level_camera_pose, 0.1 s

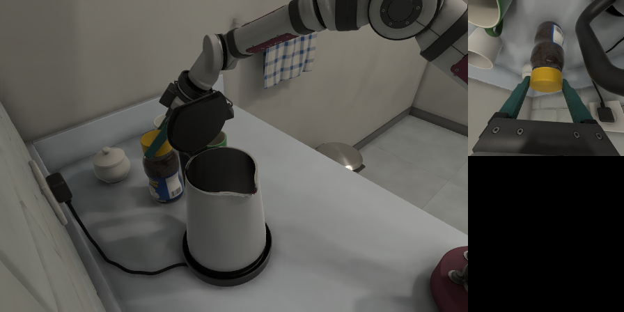R -181 375 532, -62 79 5, -8 0 -100, 64. Camera 535, -2 62 78, 100 4 0
R455594383438579505492500400064

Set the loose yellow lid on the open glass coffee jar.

R455597383441580513478499403054
